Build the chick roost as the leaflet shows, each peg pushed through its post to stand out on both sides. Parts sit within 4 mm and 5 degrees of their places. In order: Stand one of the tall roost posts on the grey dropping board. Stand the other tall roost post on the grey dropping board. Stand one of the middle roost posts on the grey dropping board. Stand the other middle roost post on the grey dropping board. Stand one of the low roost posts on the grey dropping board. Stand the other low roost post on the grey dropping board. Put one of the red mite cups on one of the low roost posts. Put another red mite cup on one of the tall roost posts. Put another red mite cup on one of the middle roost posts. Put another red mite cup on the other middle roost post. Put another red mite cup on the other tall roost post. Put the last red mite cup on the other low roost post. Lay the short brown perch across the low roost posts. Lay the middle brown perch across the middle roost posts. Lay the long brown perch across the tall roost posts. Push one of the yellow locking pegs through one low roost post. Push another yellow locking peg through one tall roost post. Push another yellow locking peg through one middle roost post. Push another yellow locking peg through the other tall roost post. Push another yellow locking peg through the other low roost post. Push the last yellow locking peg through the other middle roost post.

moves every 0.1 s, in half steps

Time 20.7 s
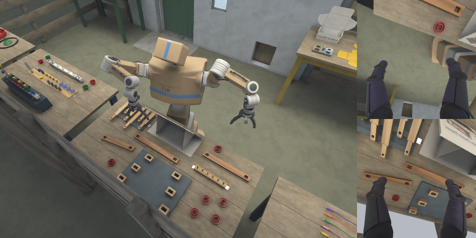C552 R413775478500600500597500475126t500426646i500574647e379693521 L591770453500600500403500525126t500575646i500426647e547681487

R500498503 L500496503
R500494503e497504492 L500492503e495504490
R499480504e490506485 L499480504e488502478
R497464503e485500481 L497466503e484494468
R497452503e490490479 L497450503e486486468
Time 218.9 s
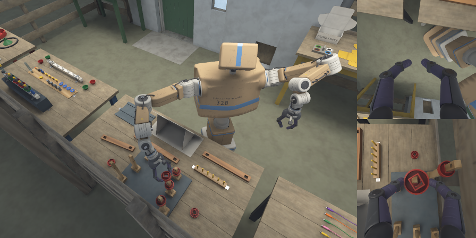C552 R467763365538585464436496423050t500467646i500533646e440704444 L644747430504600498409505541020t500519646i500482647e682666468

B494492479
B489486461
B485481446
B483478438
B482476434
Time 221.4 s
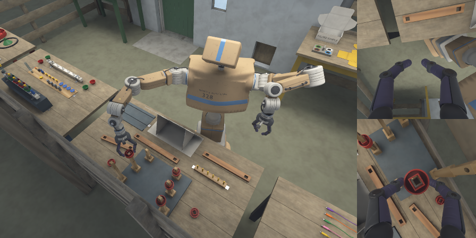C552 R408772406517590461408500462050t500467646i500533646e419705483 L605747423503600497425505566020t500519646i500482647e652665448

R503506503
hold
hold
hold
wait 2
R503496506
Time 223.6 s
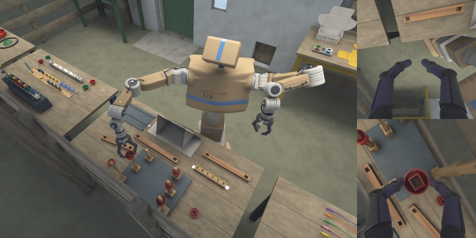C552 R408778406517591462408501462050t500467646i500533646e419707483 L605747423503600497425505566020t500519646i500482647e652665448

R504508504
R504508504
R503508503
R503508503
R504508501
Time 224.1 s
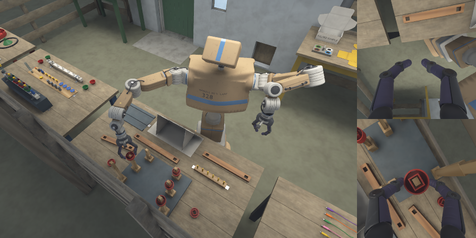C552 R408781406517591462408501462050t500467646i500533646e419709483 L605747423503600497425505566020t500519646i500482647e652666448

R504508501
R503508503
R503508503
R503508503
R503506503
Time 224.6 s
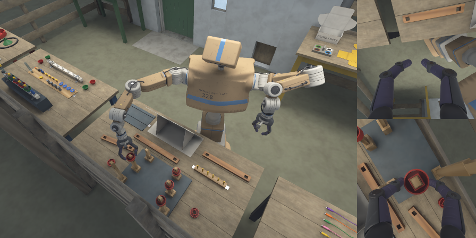C552 R408784406517591462408501462050t500467646i500533646e419711482 L605747423503600497425505566020t500519646i500482647e652666448

R503506503
R504508504
R504510504
R503508503
R503508503
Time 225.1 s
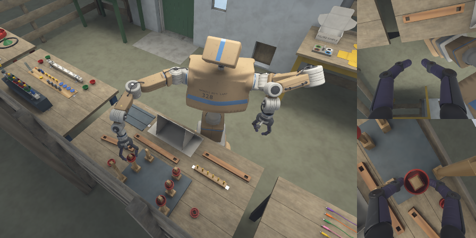C552 R408787406517591462408501462050t500467646i500533646e419712483 L605747423503600497425505566020t500519646i500482647e652666448

R504508501
R503508503
R503508503
R503508503
R503508503
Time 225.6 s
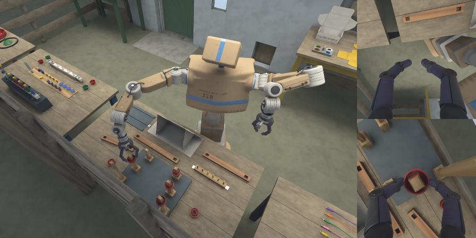C552 R408790406517591462408501462050t500467646i500533646e419714482 L605747423503600497425505566020t500519646i500482647e652666448

R503508503
R503508503
R503506503
R503506503
R503506503
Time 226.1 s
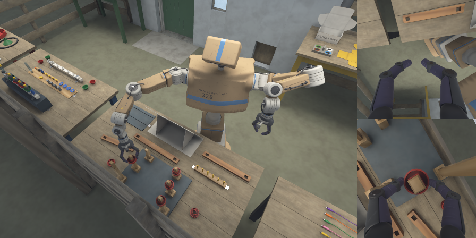C552 R408793406517591462408501462050t500467646i500533646e419715482 L605747423503600497425505566020t500519646i500482647e652666448

hold
R503496503
hold
hold
hold
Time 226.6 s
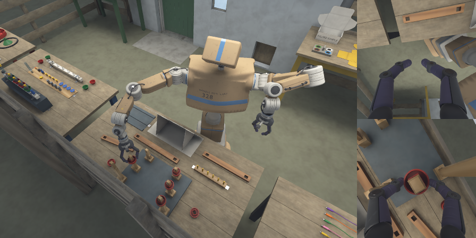C552 R408793406517591462408501462049t500467646i500533646e419715482 L605747423504600497425505566020t500519646i500482647e652666447

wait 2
Rt500508499i500488498
R503496503500502500500t500502500i500497500
Rt500498500i500501500
Rt500497500i500504500
Rt500494500i500507500
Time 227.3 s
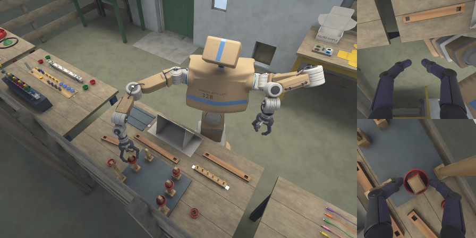C552 R408793406516591462407501463055t500464646i500535646e419715482 L605747423503600497425505566020t500519646i500482647e652665448

Rt500492500i500509500
R503496503t500495500i500506500
hold
R503492503
R503480506
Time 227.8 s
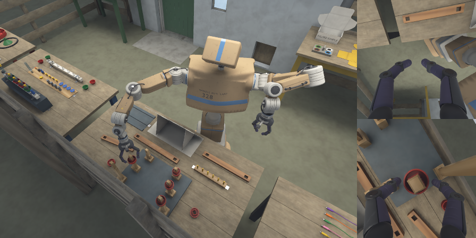C552 R408793406516591462407501462068t500458646i500542647e419715482 L605747423503600497425505566020t500519646i500482647e652666448

R500462508
R499444513
R496436518499496501500
R490448531500490506500
R484470540502482510500t500499500i500501500
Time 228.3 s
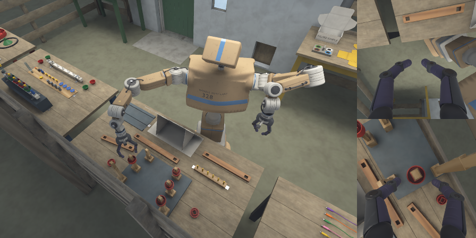C552 R406781411516591462409498458068t500458646i500542646e417710487 L605747423503600497425505566020t500519646i500482647e652665448

R480494544503474514500
R481510543502468516500
R483516539502464518500
R484516534502464518500
R487514531502466518500
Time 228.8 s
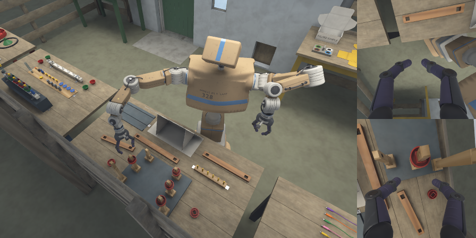C552 R400784421512594468426487434069t500457646i500543646e415709491 L605747423503600497425505566020t500519646i500482647e652666447

R488514530502466518500
R488514527503464517500
R488514524505464518500
R491512521503464517500
R491510521503464517500
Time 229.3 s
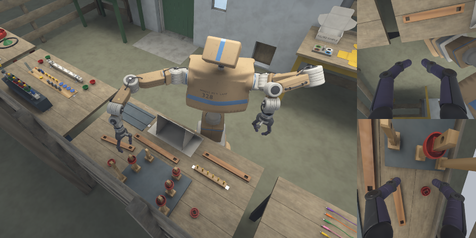C552 R396789427507596473453480414069t500457646i500543646e414710493 L605747423503600497425505566020t500519646i500482647e652666447

R492510520503464517500e501492499
R495510517506464517500
R495510514506464517500
R495510511505466515500
R496508510503468514500
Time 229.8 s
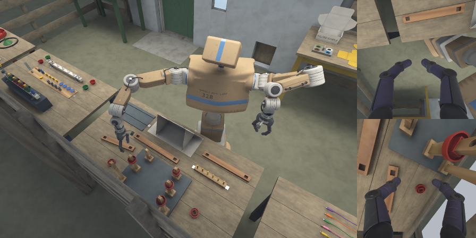C552 R394792430501598479486479403069t500457646i500543646e415709493 L605747423503600497425505566020t500519646i500482647e652666447

R499506510505472513500
R500502508505478510500
R500502506503484506500
R502498504502490504500
R503498503
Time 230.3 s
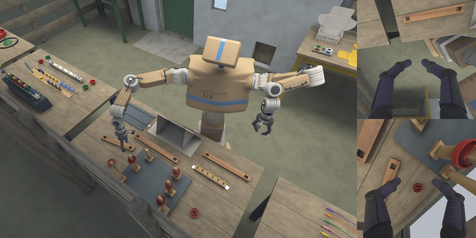C552 R393794431498598482503482402069t500457646i500543646e415709492 L605747423503600497425505566020t500519646i500482647e652666447

hold
hold
hold
hold
R503496500
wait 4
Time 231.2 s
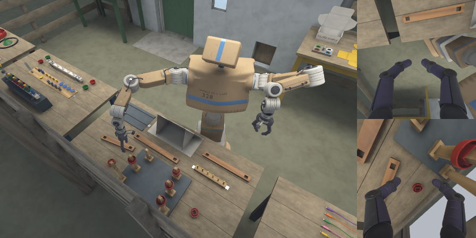C552 R393794431498598482502482402069t500457646i500543646e415709492 L605747423503600497425505566020t500519646i500482647e652666447

B497496503
B493491507
B488485512
B484480515
B480474520
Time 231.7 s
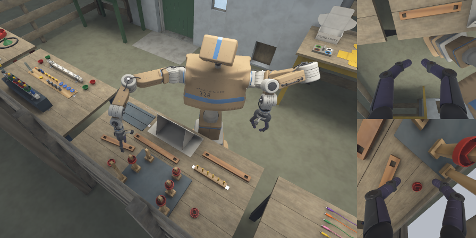C552 R391794432498598481506482402069t500457646i500543646e410709494 L603747431503600497423504563020t500519646i500482647e649665456

B477470523
B473464528
B471461530
B469458532
B466455534
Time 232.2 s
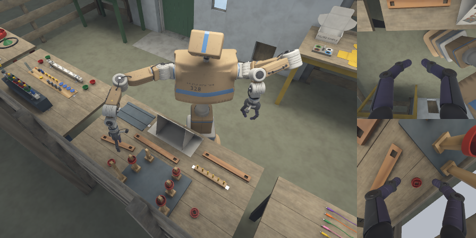C552 R382794432500598481516482403069t500457646i500543646e397709495 L593747453504600498417504555020t500519646i500482647e638665481

B464452536
B463451538
B464451537
B463450538
B464452537
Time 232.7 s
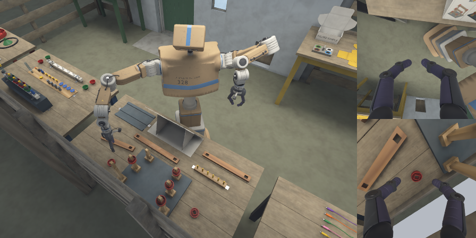C552 R371794432503598482529482406069t500457646i500543646e378709496 L578747481504600498410505543020t500519646i500482647e618666514

B465453536
B468457533
B469459531
B472463528
B475467525
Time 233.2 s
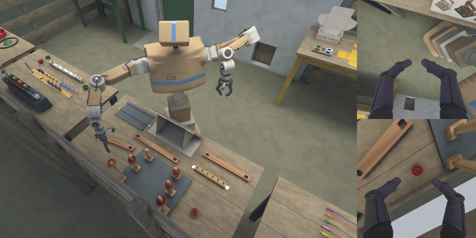C552 R363794430505598482539482410069t500457646i500543646e361709495 L562747503504600499406505533020t500519646i500482647e598666541

B479472522
B483478518
B486482514
B491488509
B495494505
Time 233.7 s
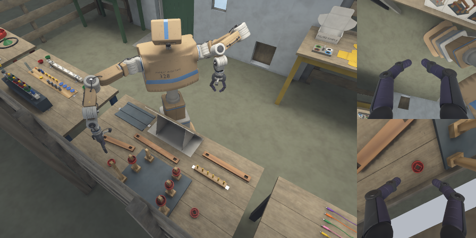C552 R359794429506598482544482412069t500457646i500543646e353709493 L554747512504600499404505528020t500519646i500482647e586666554

hold
hold
hold
hold
hold
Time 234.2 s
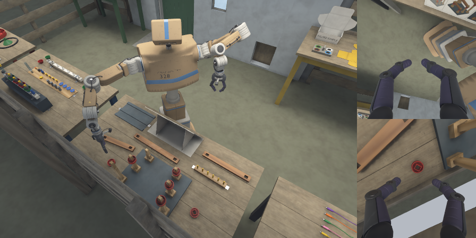C552 R359794429506598482544482412069t500457646i500543646e352709494 L554747512504600499404505528020t500519646i500482647e586666555

hold
hold
hold
R503498503500492506500
R501500501502482510500
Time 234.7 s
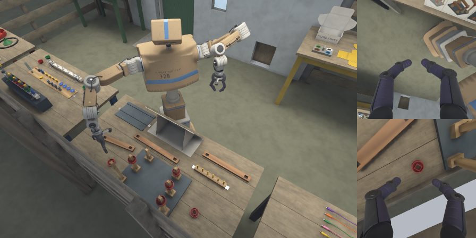C552 R359794429504598483548483414069t500457646i500543646e352709493 L554747512504600499404505528020t500519646i500482647e586666555

R503500500503472514500
R504500498503468517500
R503500497505466518500
R503502497506466517500
R504502498506464517500
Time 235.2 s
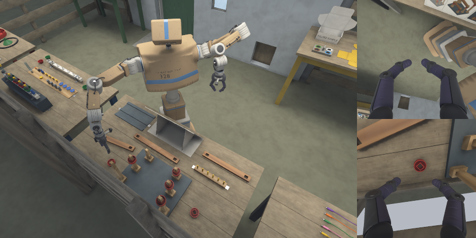C552 R359795428495599487572495431069t500457646i500543646e358707488 L554747512504600499404505528020t500519646i500482647e586666555

R504502498506464517500
R504500498506464517500
R504502498507464515500
R504502498509464517500
R504502498510466515500
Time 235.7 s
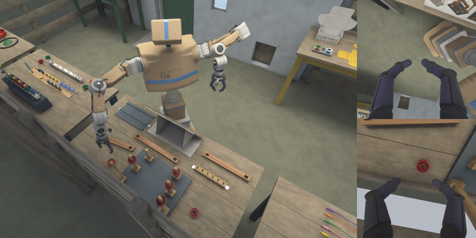C552 R359797427484598491590511458069t500457646i500543646e365707484 L554747512504600499404505528020t500519646i500482647e586665555

R504502498509464514500
R504502498509464514500e528516482
R503502500509464514500
R503504500512466514500
R503504500512464514500
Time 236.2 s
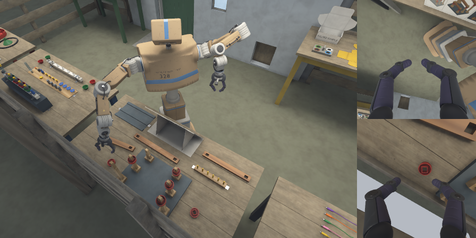C552 R359799425475597494596524490069t500457646i500543646e371709480 L554747512504600499404505528020t500519646i500482647e586665554

R504502498512464514500
R504502498510464512500
R504502498512464511500
R503504500512464511500
R503504500512464511500e522520491
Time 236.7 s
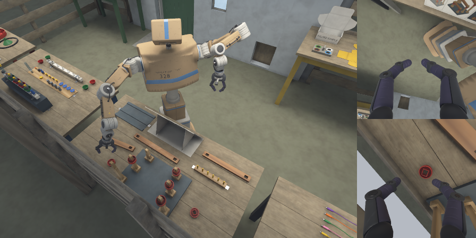C552 R360800424467594494591533524069t500457646i500543646e377710477 L554747512504600499404505528020t500519646i500482647e586665554

R503504500513464512500
R503506500513464512500
R503504500512464511500
R503506500512464511500
R503506500513464512500e521520492
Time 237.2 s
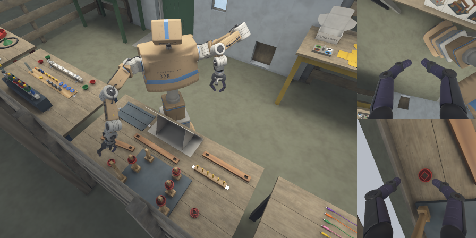C552 R360802423460591493574537556069t500457646i500543646e381712475 L554747512504600499404505528020t500519646i500482647e586665555

R503506500514464511500
R501506501514466511500
R501506501512464511500e514514497
R504508501512464511500 Le498500496
R501508501514466511500
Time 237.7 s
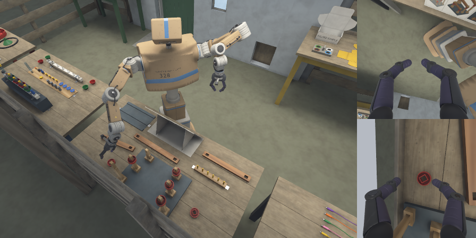C552 R360805422454588491549534580069t500457646i500543646e383716474 L554747512504600499404505528020t500519646i500482647e586664554

R503510503514464511500
R503502500513464512500e507510501
R501510501513464512500
R500512503513464512500
R501510501513464512500e501518501
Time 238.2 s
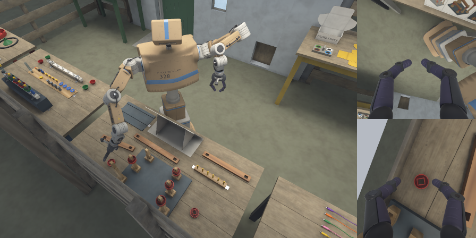C552 R361808421448584486517527595069t500457646i500543646e384719474 L554747512504600499404505528020t500519646i500482647e586666555

R501508501513464512500e503514500
R500510503513466512500e501516501
R501512501513464512500e501514501
R502512504512466514500e503514500
R503512503512464514500e499514501
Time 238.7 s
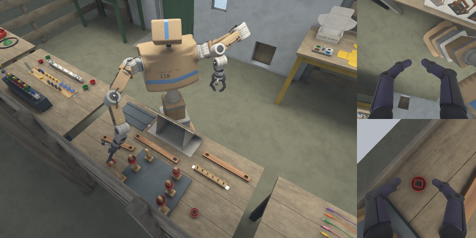C552 R361812421444580479484515598069t500457646i500543646e383722475 L554747512504600499404505528020t500519646i500482647e586665555

R501512501512464514500e493516504
R501514501510466515500e496518504
R501514501509468514500e496518504
R500512503507470513500
R500508503506476511500
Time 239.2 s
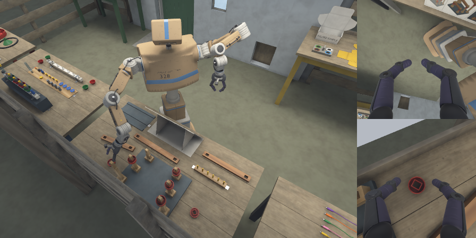C552 R361816420442576469456503590069t500457646i500543646e381726476 L554747512504600499404505528020t500519646i500482647e586665555

R500506503505484510500
R503502503503490506500
hold
hold
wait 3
R497496503
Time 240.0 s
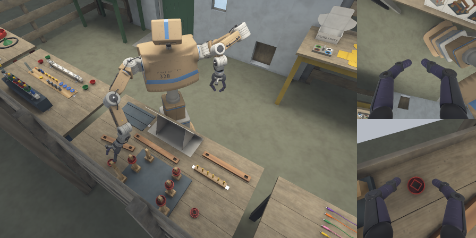C552 R361817420442574467450499587069t500457646i500543646e381726476 L554747512504600499404505528020t500519646i500482647e586665555

hold
hold
hold
R502516504
R502536504499502499500
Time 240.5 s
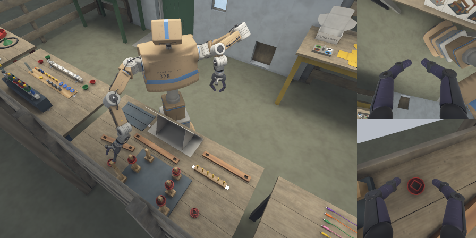C552 R360818420442574467451499587069t500457646i500543646e381727476 L554747512504600499404505528020t500519646i500482647e586665555

R503546503 L500498503
R503544503
R502534504
R502526504
R500518503
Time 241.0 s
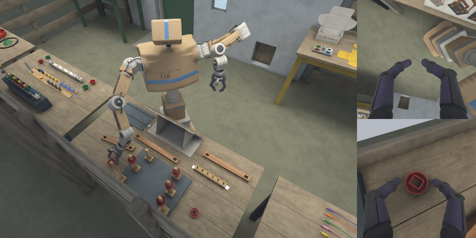C552 R361829420442575468451500587069t500457646i500543646e386735477 L554747512504600499404505528020t500519646i500482647e586665555

R500514503
R502510504
R502506504
hold
hold
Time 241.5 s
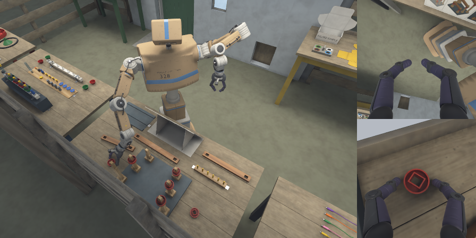C552 R361832420442575467451500587069t500457646i500543646e388738477 L554747512504600499404505528020t500519646i500482647e586665555

Rt500506500i500494500
Rt500512500i500488500
Rt500512500i500488500
Rt500501500i500497500
Rt500505499i500491499
Rt500509498i500485497
R500496503t500512497i500483496
